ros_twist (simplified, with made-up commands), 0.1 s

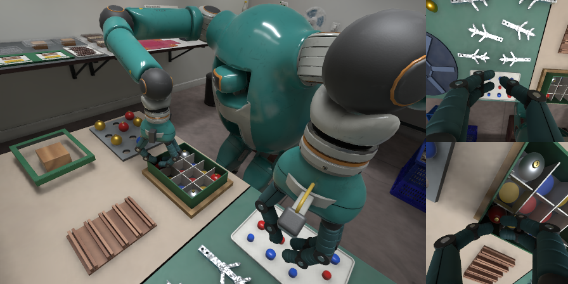R 415 47 51, 2 0 -100, -73 69 -2, 9, tips 0 -14 129, 12 13 131, -12 11 130. L 403 441 208, 0 0 -100, 21 -98 0, 7, tips 0 13 146, 12 -12 147, -12 -12 146. Base. Camera 601 502 478, -52 -63 -58, -81 58 10

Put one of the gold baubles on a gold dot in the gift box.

right_twist: {linear: {x: 0.000, y: 0.000, z: 0.000}, angular: {x: 0.00, y: 0.00, z: 0.00}}
right_gripper: {position: 0.012}
right_thumb: {thumb_x: 0.000, thumb_y: 0.000, thumb_z: 0.000}
right_index: {index_x: 0.000, index_y: 0.000, index_z: 0.000}
right_middle: {middle_x: 0.000, middle_y: 0.000, middle_z: 0.000}
left_twist: {linear: {x: 0.000, y: 0.000, z: 0.000}, angular: {x: 0.00, y: 0.00, z: 0.00}}
left_gripper: {position: 0.007}
left_thumb: {thumb_x: 0.000, thumb_y: 0.000, thumb_z: 0.000}
left_index: {index_x: 0.000, index_y: 0.000, index_z: 0.000}
left_middle: {middle_x: 0.000, middle_y: 0.000, middle_z: 0.000}
cmd_vel: {linear: {x: 0.000, y: 0.000}, angular: {z: 0.00}}
